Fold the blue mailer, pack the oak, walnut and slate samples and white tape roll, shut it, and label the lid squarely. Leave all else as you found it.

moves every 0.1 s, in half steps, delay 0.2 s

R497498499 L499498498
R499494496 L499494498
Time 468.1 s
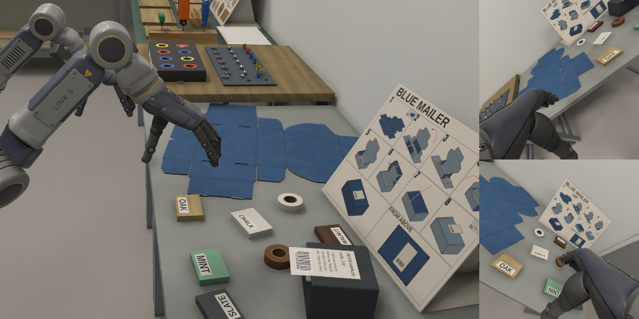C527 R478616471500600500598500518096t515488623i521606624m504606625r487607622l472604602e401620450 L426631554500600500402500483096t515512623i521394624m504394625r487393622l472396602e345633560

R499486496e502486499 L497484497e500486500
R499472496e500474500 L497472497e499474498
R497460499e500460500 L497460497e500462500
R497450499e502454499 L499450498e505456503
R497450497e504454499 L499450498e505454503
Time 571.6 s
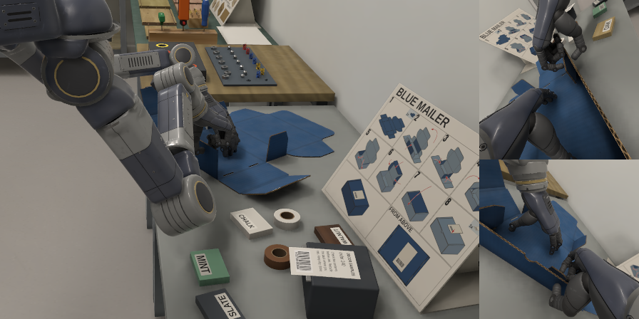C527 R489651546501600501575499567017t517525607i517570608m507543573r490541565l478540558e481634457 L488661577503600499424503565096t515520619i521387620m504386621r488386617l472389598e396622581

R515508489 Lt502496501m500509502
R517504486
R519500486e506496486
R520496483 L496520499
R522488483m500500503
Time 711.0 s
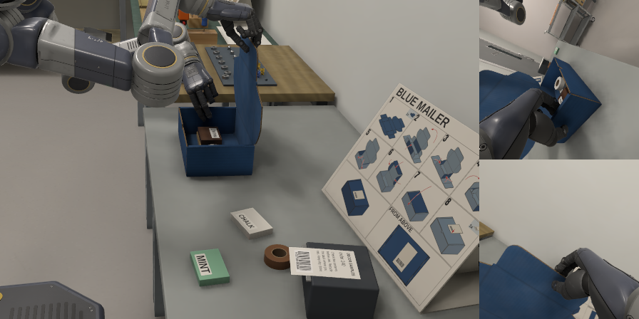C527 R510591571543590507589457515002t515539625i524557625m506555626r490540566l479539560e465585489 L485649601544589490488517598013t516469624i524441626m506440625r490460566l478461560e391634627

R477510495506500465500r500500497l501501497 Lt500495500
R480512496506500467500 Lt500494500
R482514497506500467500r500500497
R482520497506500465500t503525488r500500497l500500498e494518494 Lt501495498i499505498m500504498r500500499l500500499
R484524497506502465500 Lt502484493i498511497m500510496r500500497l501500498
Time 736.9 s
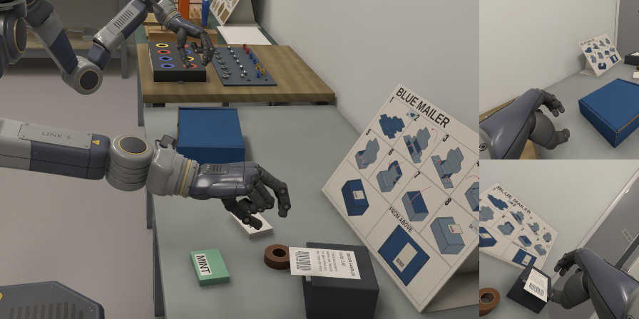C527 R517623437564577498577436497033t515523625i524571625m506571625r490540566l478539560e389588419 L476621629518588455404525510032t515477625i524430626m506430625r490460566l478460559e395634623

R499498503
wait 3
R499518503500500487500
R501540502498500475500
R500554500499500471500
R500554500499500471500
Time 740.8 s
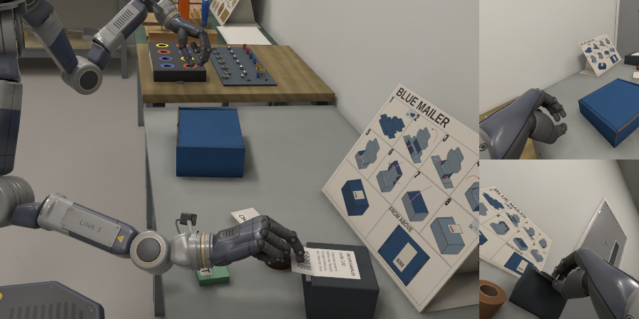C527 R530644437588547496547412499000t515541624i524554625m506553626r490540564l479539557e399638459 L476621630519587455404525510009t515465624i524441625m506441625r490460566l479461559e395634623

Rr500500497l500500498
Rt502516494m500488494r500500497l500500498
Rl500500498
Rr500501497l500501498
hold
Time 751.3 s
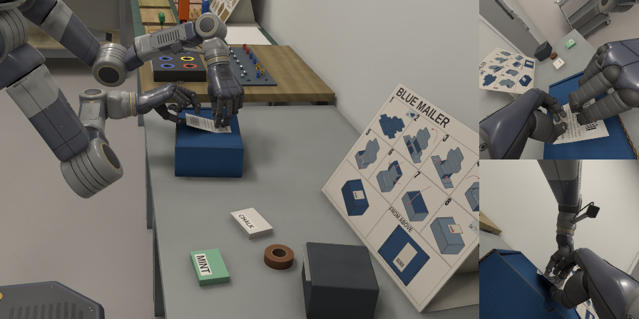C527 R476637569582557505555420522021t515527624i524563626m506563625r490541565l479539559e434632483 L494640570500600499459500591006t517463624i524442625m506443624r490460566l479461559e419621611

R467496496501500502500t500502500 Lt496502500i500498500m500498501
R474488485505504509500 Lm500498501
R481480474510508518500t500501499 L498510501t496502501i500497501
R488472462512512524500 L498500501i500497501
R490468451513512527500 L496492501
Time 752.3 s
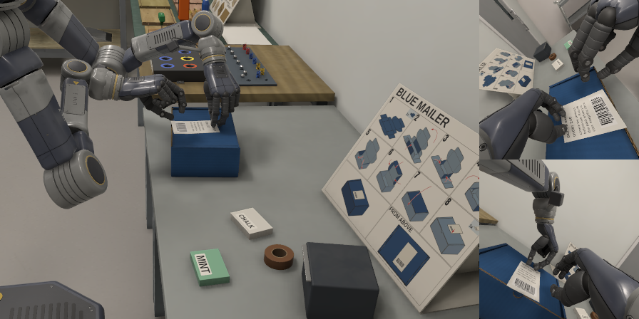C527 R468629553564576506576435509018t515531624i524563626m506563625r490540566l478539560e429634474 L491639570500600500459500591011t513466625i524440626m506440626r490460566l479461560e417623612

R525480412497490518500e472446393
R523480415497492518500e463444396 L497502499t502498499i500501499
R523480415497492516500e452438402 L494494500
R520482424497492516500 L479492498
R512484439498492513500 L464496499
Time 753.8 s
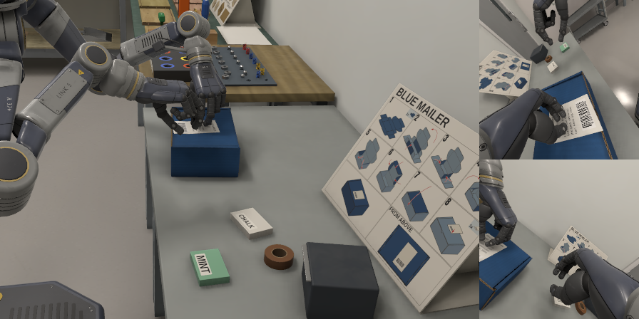C527 R478621516541591510588458522018t515531625i524563626m506563625r490540566l478539560e414610432 L482640570500600500459500591008t515465624i524442625m506441625r490460566l479461560e412628612

L498514501
hold
Li500500501
hold
Lt500499501i500499501m500500501
hold
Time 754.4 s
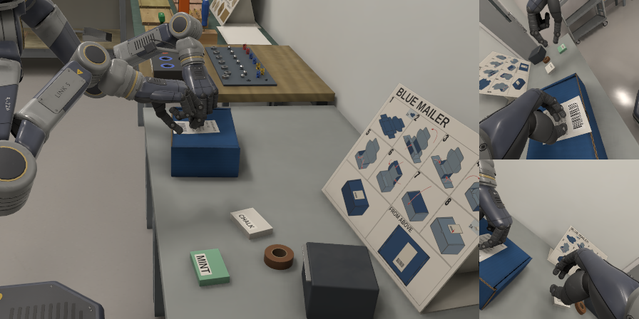C527 R477621516541590510588457522018t515531625i524563626m506563625r490540566l478539560e414610432 L479641569500600500459500591008t515465624i524442625m506442625r490460566l479461560e409630612

Rt500496500i500503500m500504501 L499508503t500504500i500493500m501494501
Rt500488500i500512500m500512501 L498490501t500515500i501484500m501485501
Rt500480500i500519500m500519500 L497464505500498500500t500527500i500478500m501473500
Rt500476500i500523500m500520500 L495438523499494498500t500528499i500475500m500472499
Rm500517500 L489430545497488499500t500520499i500480499m499481499
Rm500510500 L485448570497480499500t500509500i500489500m499492500e495492531
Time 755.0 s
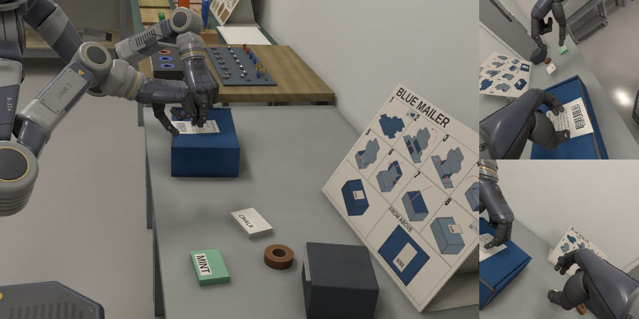C527 R478621516541591510588458522039t515520625i524574626m506574626r490540566l478539560e414610432 L479638570500600500459500591035t515478625i524428626m507427626r490460566l479461560e410629612

Rt500497499 L484468587497474497500t500503500i500496500e479502534
Ri500501500 L482478596497474497500
L480480597497474497500
L480480595497472499500
L482480594497472499500
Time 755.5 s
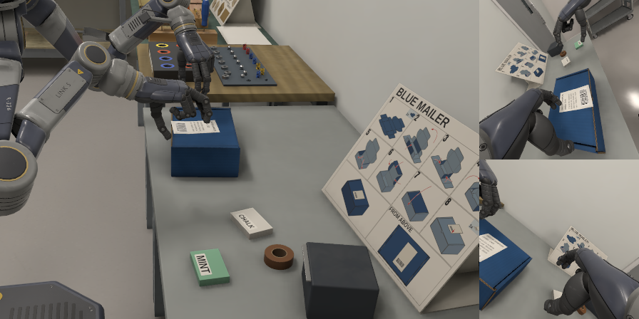C527 R477621516541591510588457522073t515503624i524590626m506591626r490540566l478539560e413610432 L475625591503600497441504580073t515497624i524409625m506409625r490460566l479461560e408628619

L482478594497474497500
L482480590497474497500
L484484574497478499500
L488488554497484499500
L495492529
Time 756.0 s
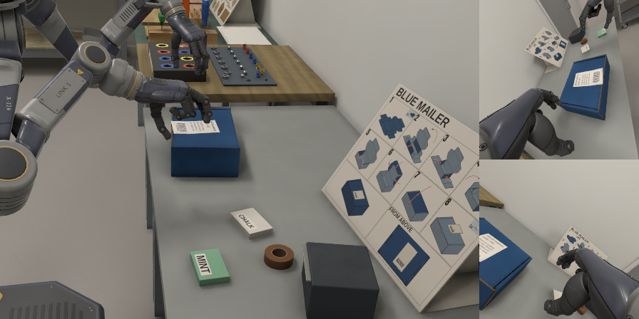C527 R477621516541591510588457522073t515503624i524590626m506591626r490540566l478539560e413610432 L471619616506600495422508563073t515497624i524409625m506409625r490460566l479461560e402629626

hold
hold
hold
hold
R491502511499500498500t500506501i500497500m500496500 L501504489502506499500t500495500i500504500m500504500
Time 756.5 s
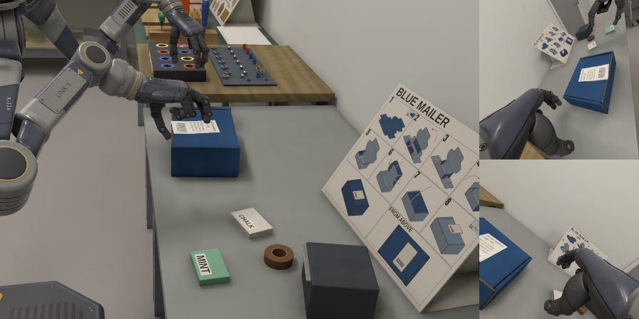C527 R477621516541591510588458522073t515503624i524590626m506591626r490540566l478539560e413610432 L470618622507600494419509559073t515497624i524409625m506409625r490460566l479461560e401628628

R484506522500498494500t500513501i500489500m500488500 L505508477503512501500t500487500i500512500m500512500
R477512535501498489500t500513500 L510514465503516503500t500487500m500512500
R472516545500498485500i500489500m500488500e514534531 L513516460503520501500t500488500i500511500m500512500
R466516553499496484500t500509500i500489500 L514516458503522501500t500490500i500512500m500512500
R465516555499496484500t500502500i500495500m500494500 L514516458503522503500t500491500i500512500m500513500
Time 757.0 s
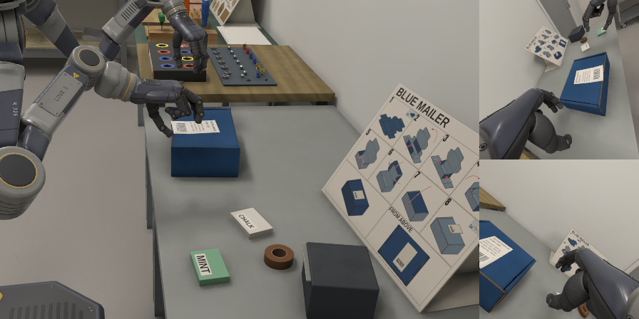C527 R474623522546588511585453523051t515515625i524580626m506580626r490540566l478539560e414614435 L472621616505600496425507566050t515486624i524420626m506420626r490460566l479461560e403628627

R465518555499498484500t500502500i500495500m500495500 L513516456503522503500t500491500i500513500m500513500
R465518555499498484500m500499500 L513516456503522501500t500491500i500512500m500512500
R465518555500496481500t500506499i500495499m500497499r500500499l501500499 L513516456503524501500t500490500i500506500m500506500
R467518555500496481500t500503500i500499500m500499500r500500501l501500500 L513516456503524501500t500498500m500502499
R469518554499496484500t500504499i500498499m500497499r501500500l501500499 L513518456503522501500t500496499i499504499m500504499l500500499
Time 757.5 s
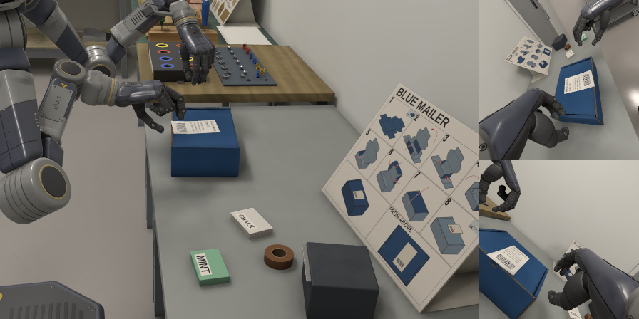C527 R466627537559580511576440526037t515520625i524571626m506572626r490540566l478539560e419624447 L476625604502600498441503581018t515472624i524439626m506439626r490460566l479461560e406627624

R471518555499498484500t499500500i500502500m500500501r500500501l500501500 L512522458503518501500t500498500i500502500m500501500l501500500
R477522558501498483500i500501500m500501500 L511530461501514502500t500496499i500502499m500501499
R483524560503498482500t500499500m500501500 L508534466501510502500t500490497i499505498m500504498r500499498l500500498
R491526557503498482500 L504534473t500499500i500501500m500501500r500500501l500500501
R496526554503500484500 L500530481t500496499i500502500m500503500r500500499l500500499
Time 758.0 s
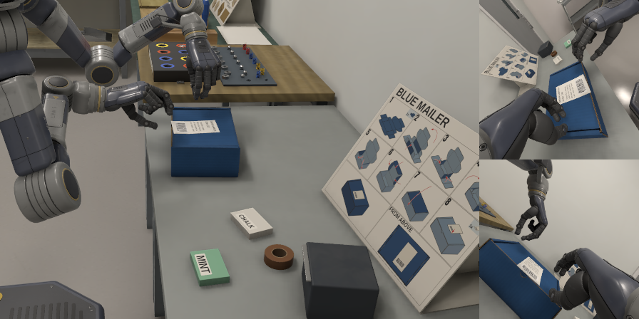C527 R459632551570570513566430528033t515523624i524570625m506571626r490540566l479539559e420633462 L479631594500600500455500589010t516467624i524442625m506442625r490460566l479461559e410626621

R499524549502500487500l500499500 L501524489t501492498i500504499m500504499r500500497l500500498
R500520540503498489500 L500518494t500502502i500498501m500498501r500500501l500500501
R503514528503498491500 L499516496t499505502
R506510519502500493500 L499516496r500500502l500500502
R510506512 L497514499
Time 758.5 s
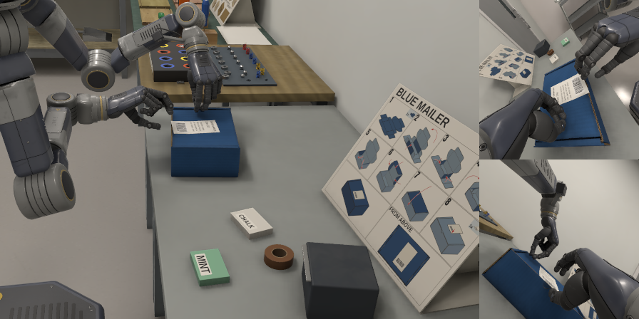C527 R459638566579559515554420526033t515523624i524571625m506571625r490540566l478539560e415640473 L480639590500600500457500590001t516460623i523444625m506445624r491460565l479461559e408628618

R514504504 L497514499
R509502501 Lm500498500
Li501498500
Lm500498501
hold
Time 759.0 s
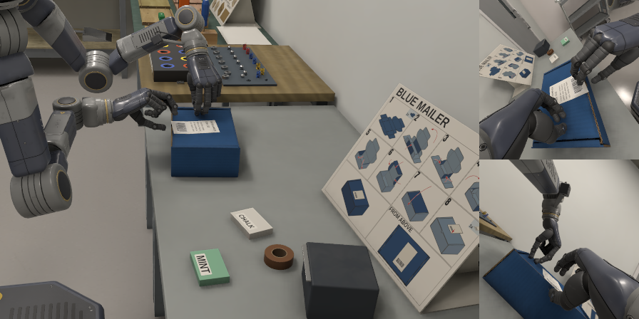C527 R462640568581557515553419526033t515523624i524571625m506571625r490540566l478539560e413641475 L480641589501600500457501590007t515465624i523443625m506442625r491460566l479461560e407629618

Li501498500
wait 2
R502498499 Li500498501m501498501
Lt500500501
Li499499501
hold
Lt501501500m500498501
R504500501
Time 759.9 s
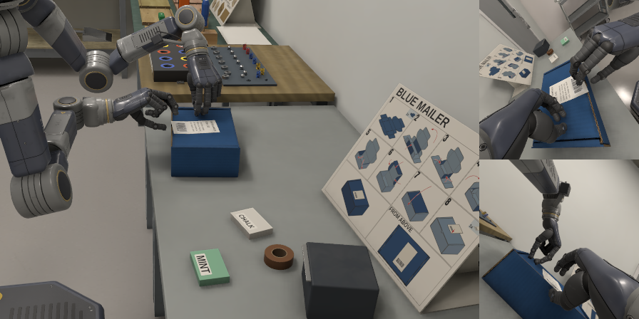C527 R462640568581557515553419526033t515523624i524571625m506571625r490540566l478539560e413641475 L480641589500600500457500590008t515464625i524441626m507441625r491460566l479461560e408629618

R513500500
R517500501 Lt501501500i500499500
R517500501
R511498501
R508496499 L498514501
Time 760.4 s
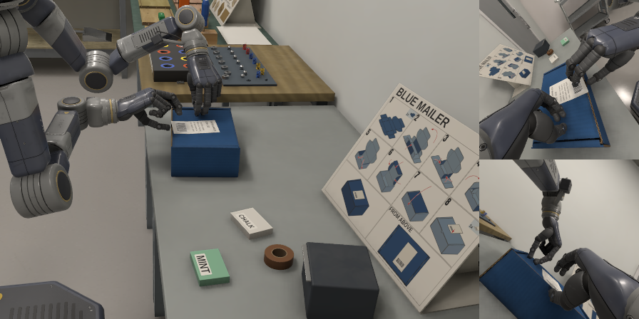C527 R464640568581557515553419526033t515523624i524571625m506571625r490540566l478539560e413641475 L480641589500600500457500590008t515465624i523441625m507442625r491460566l479461560e408629618

R508494499 Lm499498502
R506490500t500503500 Li501500501
R506488498
R506486498t500506500e492502501 Lt502501501
R506486498t499508500
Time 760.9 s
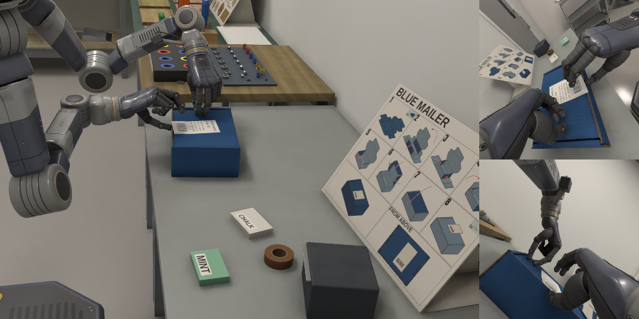C527 R466638569580558515553419526039t515517625i524571625m506571625r490540566l478539560e412641476 L480641589501600500457501590008t515465624i523442626m506442625r491460566l479461560e408629618

R504490501t500502500 Li500498500m501497502
R503492501 Lt501500500m501496502
Rt500499500
Rt500499500
hold
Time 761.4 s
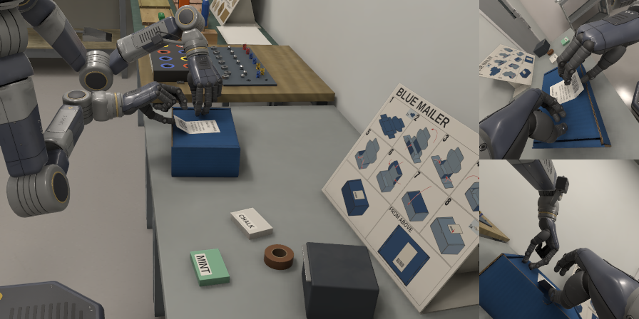C527 R467636569581557515553419526033t515524624i524571625m506571625r490540566l478539560e411642476 L481640589501600500457501590008t515465625i524441626m506442625r491460566l479461560e408629618

hold
R506500500
R513500500
R515500501
R515500501
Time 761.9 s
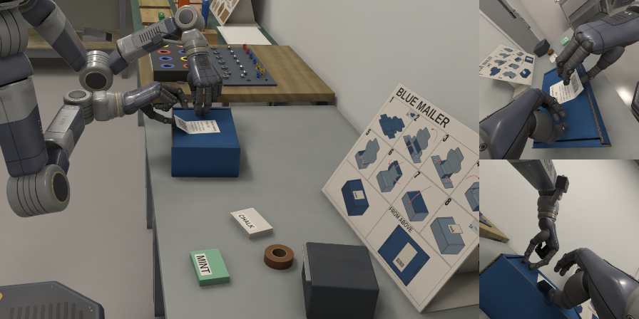C527 R468636569581557515553419526033t515523624i524571625m506571625r490540566l478539560e411642476 L481641589501600500457501590008t515465625i524441625m506442625r491460566l479461560e407629618

Lm501496502
hold
Li500500499
Lm500495502
Rt500505500i500496500m500496500 Lt500501500
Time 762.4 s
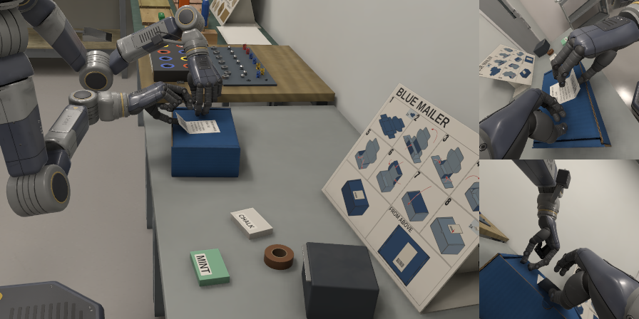C527 R471636569581557515553419526033t515523624i524571625m506571625r490540566l478539560e411642476 L481641589501600500457501590008t516465625i524441625m507442625r491460566l479461560e407629618

R499500498499500503500i500495500m500495500 Li500500501
R499502498499500504500t500505500i500495500m500495500 Lt500501500
R497504499499500504500t500505500i500495500m500495500
R497504499499500504500t500505500i500495500m500495500
R497504499500500506500t500504500i500495500m500495500
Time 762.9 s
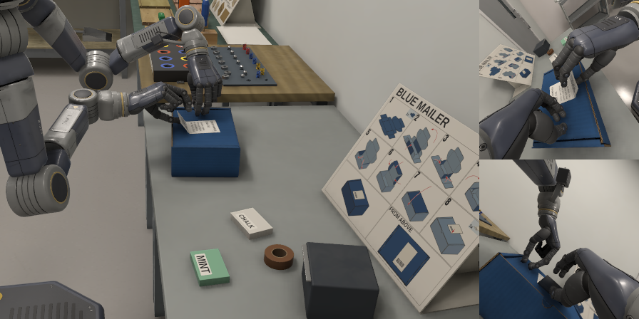C527 R471636569579559515554420526023t515528625i524566625m506566625r490540566l478539560e411642476 L481641589501600500457501590008t515465624i524442625m506442625r491460566l479461560e407629618

R497502499500500506500t500505500i500495500m500495500
R497502499497500505500t500505500i500495500m500495500
R497502497497500505500t500505500i500495500m500495500 Lm501495502
R497502497499500504500t500505500i500495500m500495500
R497504499499500504500t500505500i500495500m500495500
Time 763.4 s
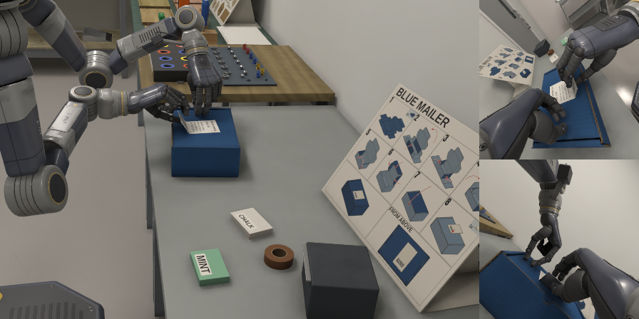C527 R470637569576563514558424527008t515535625i524558626m506558625r490540566l478539560e410642477 L481641589501600499457501590008t515465624i524442625m506442625r491460566l479461560e407629618

R497504499500500506500t500505500i500495500m500495500
R497502499499500504500t500503499i499498499m500499499
R499502498499500503500t501510496i498494497m500497497r500500498l501501498
Rt502517493i498491496m499494496r500500497
Rt502519492i498490496m499492496l501501497 Lt500500501
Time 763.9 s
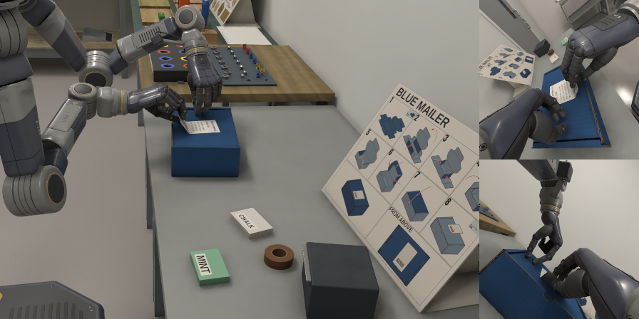C527 R469638568573566514562426528000t515539625i524554626m506553625r490540566l478539559e409642477 L481641589501600499457501590008t515465624i524442625m507441625r491460566l479461560e407629618

Rr500500497
R500498500r500500497l501500498
R502494499r500500497l500500498 Lm500496502
R502492499t501514494i498492497m500494497r500500497l500500498 Lm500497502
R500490500t501511496i498494498m500496498l500500498 Lt499502500
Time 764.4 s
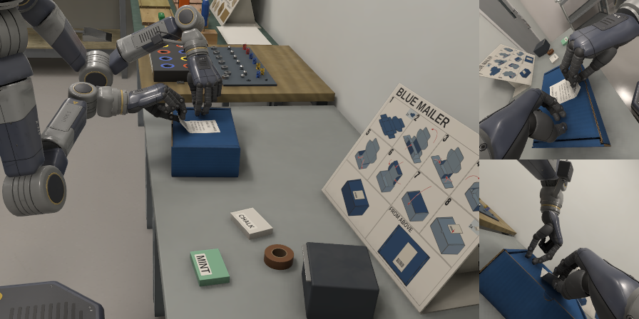C527 R469638568573567514562427528000t515542624i524552625m506552624r490540562l479540556e409642477 L481640589501600500457501590008t515464625i524441626m507440625r491460566l479461560e407629618

R499492498r500501497l500501498
R500494500m500495498l500501498 Li500500499
Rr500501498l500501498
R500498500r500501498
Li500500501
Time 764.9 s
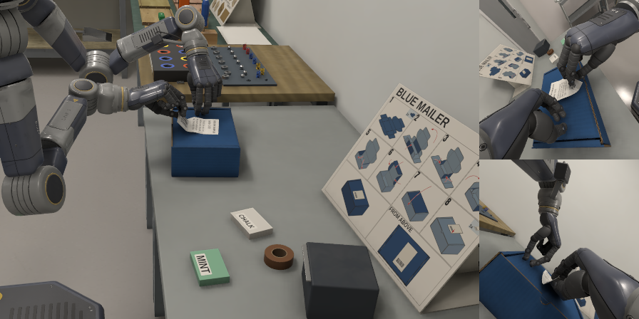C527 R470636568573567514562427528000t515543623i523552625m506551624r490541558l478541553e408643478 L481641589501600500457501590008t515465624i524442625m506441625r491460566l479461560e407629618

hold
R500498500t500510496m499496498r499501499l500501499
R503490501498498501500 Lm500497503
R505482503496496499500
R510486505489490499500 Lt500501500
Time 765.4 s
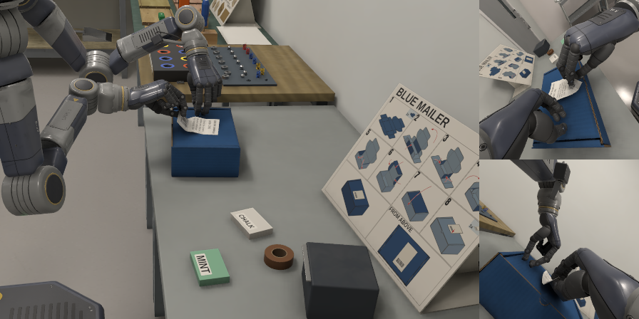C527 R470635568573567514562427528000t515543623i523552625m506551624r490542556l478542551e408643478 L481641589501600500457501590008t515465624i524442626m506441625r491460566l479461560e407629618

R515494508485486499500 Li500499500
R517502507485486499500 Lm500496502
R513510506487488500500
R508518504492492501500
R503520501
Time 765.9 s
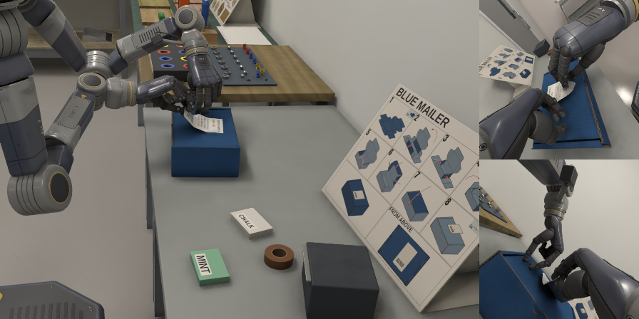C527 R473634570572568513558430542000t515543623i523552625m506551624r489542556l478542551e411642477 L481641589501600500457501590009t515466624i523442625m506442625r491460566l479461560e407629618

R502514499
Rm500495498r500501500 Lt501500500m501495503
R498504501t501510496i499493497m500494497 Li501499500
Rt501512495i498492496m500493496 Lt501499500
Rt501513495 Lm501495502
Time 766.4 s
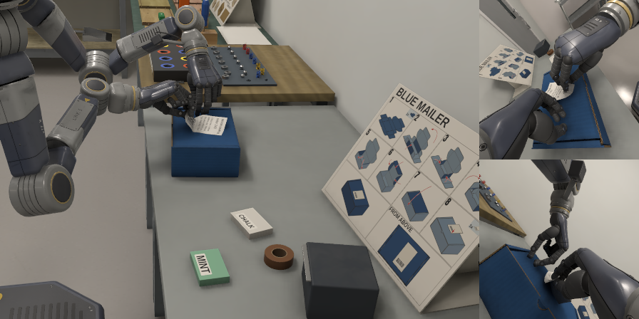C527 R474636570572568513557431545000t514544623i523552625m506551624r490542556l478542551e413641475 L481641589501600500457501590009t515466624i523442625m506442625r491460566l479461560e407629618

R501502502
R500492500 Lt500499500
R501480497
R503470497 Li500501500m500495503
R506470498
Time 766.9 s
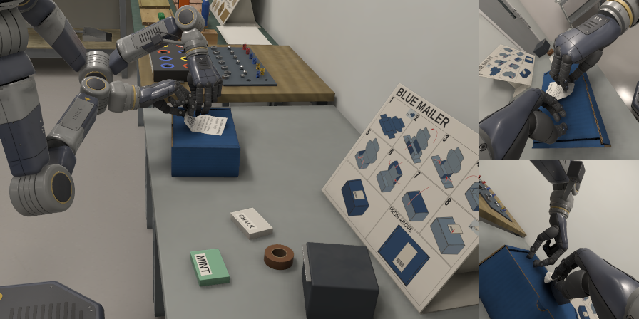C527 R474635570572568514557431545000t515544623i523552625m506551624r490543556l478542551e413641475 L481641589501600500457501590009t515465624i524441625m507441625r491460566l479461560e407629618

R508470499 Li499501500
R511472501
R511472501
R511472501
R513474500
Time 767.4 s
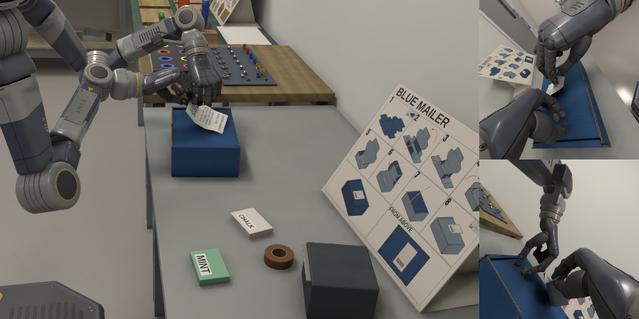C527 R476627570572568513557431545000t515544623i523552625m506551624r490543556l478542551e415641478 L481641589501600500457501590009t515465624i524441625m506441625r491460566l479461560e407629618

R513478502
R509486501
hold
hold
hold
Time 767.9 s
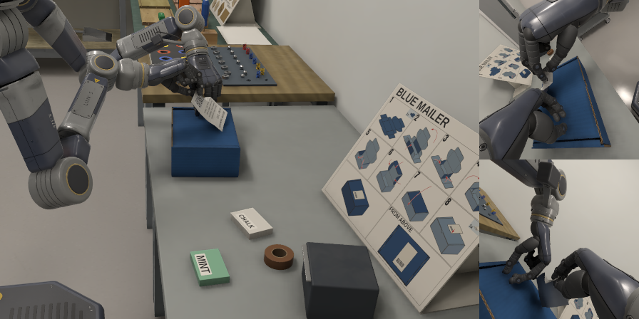C527 R479622570572568513557431545000t515544623i523552625m506551624r490543556l478542551e420639480 L481641589501600500457501590008t515465624i523441625m506441625r491460566l479461560e407629618

Lm500496503
hold
R500502500
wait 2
Rt500512495i499492497m499492496 Lt501499500
hold
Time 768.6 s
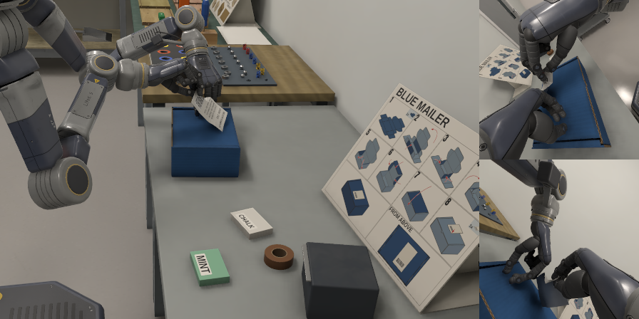C527 R479622570572568513557431545000t515544623i523552625m506551624r490543556l478542551e420639480 L481641589501600500457501590008t515465624i523442625m506442625r491460566l479461560e407629618

L497512503
L498498507m501495502
L502482514
L510474526
L515472533m500502499
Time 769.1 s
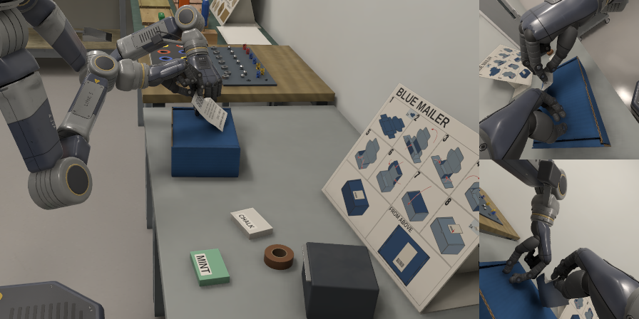C527 R479622570572568513557431545000t515544623i524551625m506551624r490543556l478542551e420639480 L480640590500600500457500590009t515464624i523442625m506440626r491460566l479461560e408629618

R496492499496498499500 L523476533t499501500m499504498
R496486499491494499500 L529476526
R498490501487490498500 L536478516
R499498503485488499500 L542478506m500501500
R499502503483488499500 L540480500
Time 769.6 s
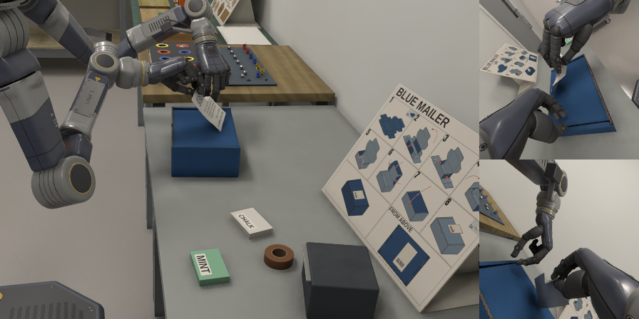C527 R479621570572569513556433549000t515544623i524551625m506551624r490543556l478542551e422638480 L486634597500600500457500590009t515465624i523442625m506440626r491460566l479461560e413622622

R498502501482488497500 L534482500
R496502501484488497500 L519490500
R497502503485490499500
R497502503483490499500
R499504503483488499500
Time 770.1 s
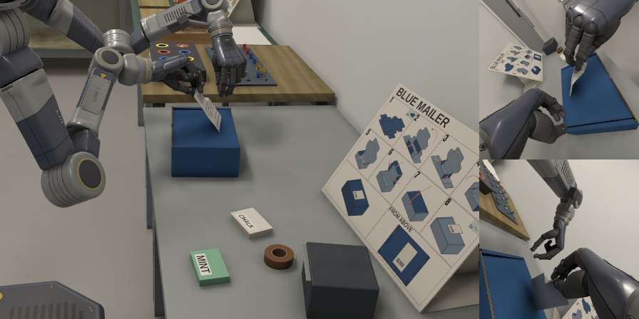C527 R479621571572569510548440564000t515544623i524551625m506551624r490543556l478542551e427635477 L496629598499600500457500590009t515465624i523442625m506441626r491460566l479461560e421614622

R498502501485488499500
R498502501489492497500
R498500501493496498500
L497498499
hold
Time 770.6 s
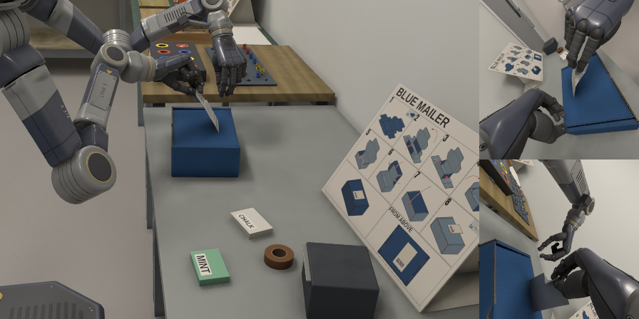C527 R479622571572569507541450576000t515544623i524551625m506551624r490543556l478542551e433631476 L496630598500600500457500590009t515465624i523442625m506441626r491460566l479461560e421614622

R497500499
hold
R497500499500498494500
R497498497502498487500t500511495i498494497m499492495
R497500497503498482500
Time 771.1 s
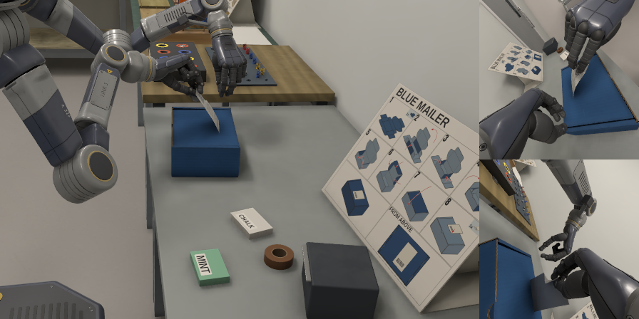C527 R479622571572569506540451577000t515544623i524551625m506551624r490543556l478542551e433631476 L496629598500600500457500590009t515465624i523442625m506441626r491460566l479461560e421614622

R497504497502496480500e481506479
R497512499502496480500t500506498i499497499m500495497
R496518499502498480500
R491522499501498485500
R487526498501500489500 L499498496
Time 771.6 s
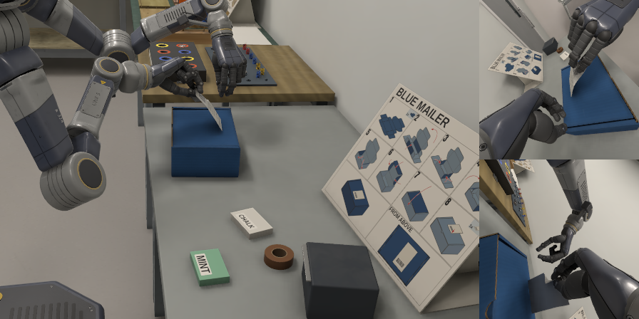C527 R479623571582557510530444577000t514544623i524551624m505550623r490543556l478542551e428633471 L496629598500600500457500590009t515465624i523442625m506441626r491460566l479461560e421614622

R484526497502500493500 L498498475
R482526497502500493500 L497500453
R482526497501500491500 L497500432
R484528497501500489500 L496502422
R487528498501500489500 L495510420
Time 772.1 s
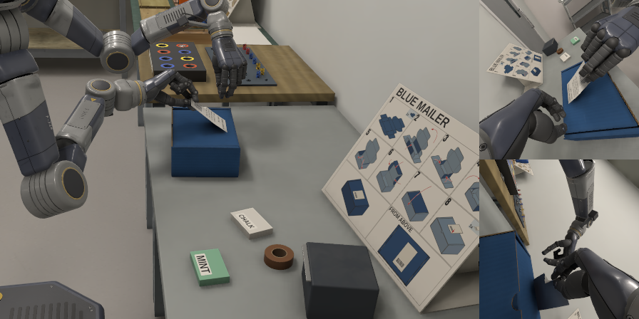C527 R476629571587548511523440576000t514544623i524551625m505550623r490543556l478542551e420636468 L496629593500600500457500590009t515465624i523442625m506441626r491460566l479461560e421615620

R489526497501500491500 L497520425e499512477
R493516498 L498528440
R497506499499500498500 L497530457
R498500501 L497520476
hold
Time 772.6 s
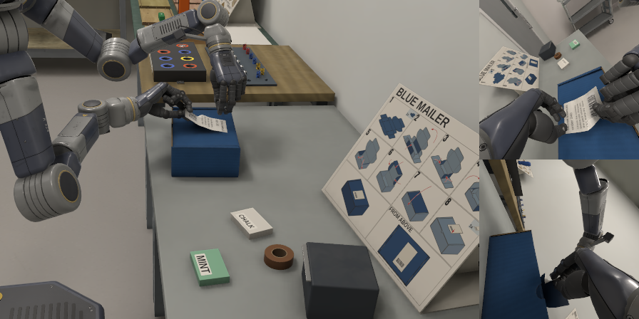C527 R474636570591540512518437576000t514544623i524551625m505550623r490543556l478542551e419636466 L495634574500600500457500590009t515465624i523442625m506441626r491460566l479461560e422618613

hold
hold
hold
hold
R496498499
Ri498495498
